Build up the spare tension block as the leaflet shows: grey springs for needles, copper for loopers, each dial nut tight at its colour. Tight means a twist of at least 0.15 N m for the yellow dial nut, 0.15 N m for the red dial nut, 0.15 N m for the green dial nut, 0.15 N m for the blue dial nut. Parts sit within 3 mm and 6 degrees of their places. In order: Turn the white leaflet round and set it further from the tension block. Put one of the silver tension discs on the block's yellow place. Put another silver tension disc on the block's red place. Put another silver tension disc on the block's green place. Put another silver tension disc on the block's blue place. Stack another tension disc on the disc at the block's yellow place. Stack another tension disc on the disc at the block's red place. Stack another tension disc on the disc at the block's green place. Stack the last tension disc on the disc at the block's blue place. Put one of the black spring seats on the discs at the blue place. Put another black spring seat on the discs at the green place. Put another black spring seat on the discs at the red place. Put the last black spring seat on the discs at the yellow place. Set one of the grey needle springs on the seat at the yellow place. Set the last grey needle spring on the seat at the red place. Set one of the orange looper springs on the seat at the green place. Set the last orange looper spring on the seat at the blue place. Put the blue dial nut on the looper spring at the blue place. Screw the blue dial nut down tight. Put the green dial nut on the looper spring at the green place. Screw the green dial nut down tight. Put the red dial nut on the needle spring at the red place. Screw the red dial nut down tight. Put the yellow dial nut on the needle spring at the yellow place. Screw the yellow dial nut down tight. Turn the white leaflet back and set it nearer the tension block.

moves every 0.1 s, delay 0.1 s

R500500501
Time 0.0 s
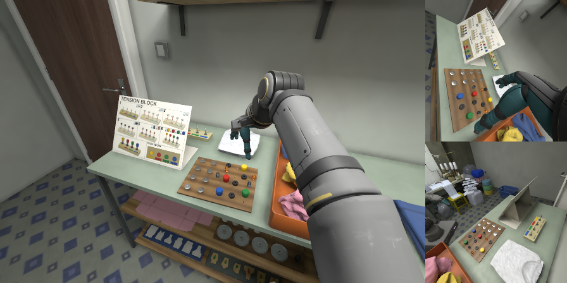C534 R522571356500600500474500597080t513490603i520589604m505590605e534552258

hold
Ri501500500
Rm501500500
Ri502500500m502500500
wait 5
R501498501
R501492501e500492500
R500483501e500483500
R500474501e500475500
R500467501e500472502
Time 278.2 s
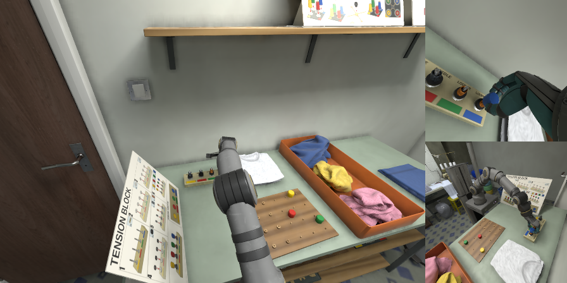C534 R515647422499600498512502599020t512523604i521555605m505556605e512579321

R500498501501564498500
R500498500501551498500
R500499499501532498500
hold
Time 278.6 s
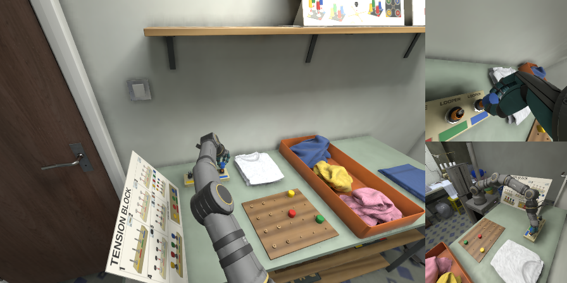C534 R515646423499600499573501568020t512522604i520555605m505555605e502594325

R500499499t501514496i499494498m500493497
Rt500511497i499495498m501494497
Rt501513496i499494498m501493497
Rt500511498m500494498
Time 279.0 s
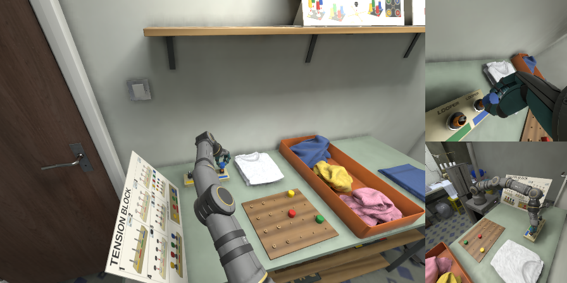C534 R515646422500600500582500558021t512522604i520556605m505556605e503599327

Rt500507498i499496499m500495498
R500499500500499500500t500502500i500499500m500499500
R500499500500494500500t500499500i500501500m500501500
R500499500500476501500t500499500i500501500m500501500
R501499500500458501500t500498500i500502500m500502500e492460478
R501500499500444500500t500498500i500503500m500502500
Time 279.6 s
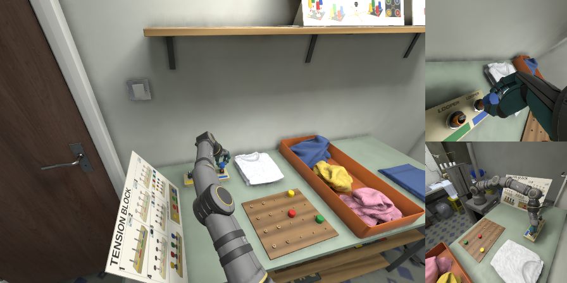C534 R515646423500600500577500564024t512521605i520557605m505558606e502596325

R502501498501439500500t500498500
R501501499501437500500
R500499499501437500500
R500497500501436500500
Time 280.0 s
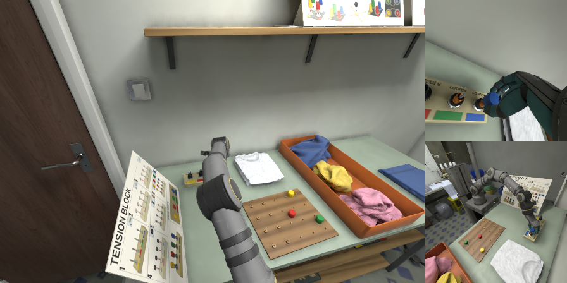C534 R515647422500600499531501595028t512519605i520560605m505560606e508581321

R500495501501436501500
R501495502501436501500
R502496502501440502500
R503497501501458502500
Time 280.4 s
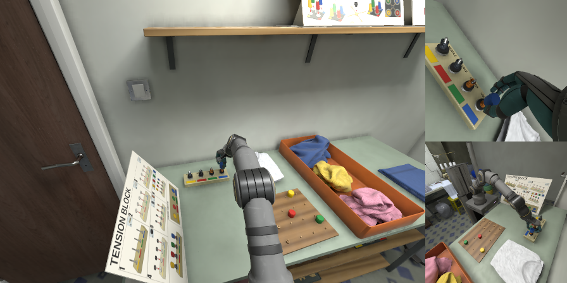C534 R514647422502600499452502588029t512518605i520560605m505560606e527580325

R503498500501477502500
R502499499t500501500
hold
hold
